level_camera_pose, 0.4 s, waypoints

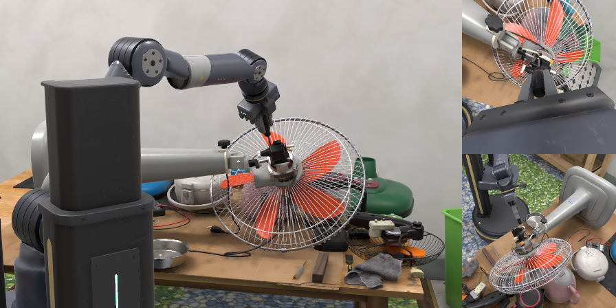R 95 314 1737, 23 76 61, 65 -59 49, 21. Camera 683, 0 22 98, 100 -1 0
R524578684523576561565441549021

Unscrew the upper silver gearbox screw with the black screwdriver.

R523579684521576561598488482000
